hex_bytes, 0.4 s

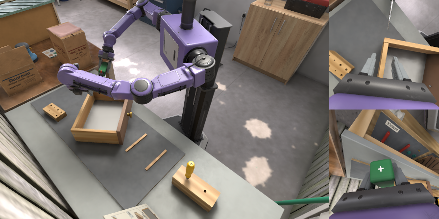R -382 810 1091, -21 80 -56, 97 22 -5, 46. L -395 729 774, 2 91 42, 100 0 -6, 45. Base. Camera 1624, 3 74 67, 100 -4 0

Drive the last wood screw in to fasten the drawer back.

6F58038B07D57EF8019E380580C9D6800800800857800800800
